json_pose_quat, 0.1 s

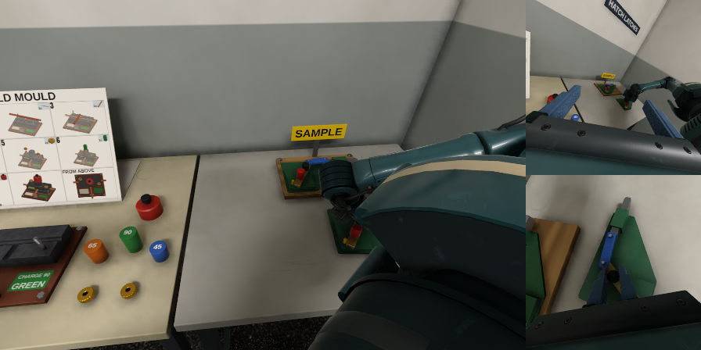R 217 -512 904, -13 -57 -81, -98 22 0, 20. L 396 58 1182, 13 -99 -7, -96 -15 24, 110. Base. Camera 91 -60 1366, 55 -54 -64, -70 -72 0
{"right": {"position": [0.217, -0.512, 0.904], "rotation": [0.240, 0.594, -0.743, 0.194], "gripper": 0.020}, "left": {"position": [0.396, 0.058, 1.182], "rotation": [0.507, 0.605, -0.412, 0.456], "gripper": 0.110}, "base": [0.000, 0.000, 0.000]}

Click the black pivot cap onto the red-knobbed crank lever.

{"right": {"position": [0.217, -0.512, 0.898], "rotation": [0.241, 0.594, -0.743, 0.193], "gripper": 0.000}}
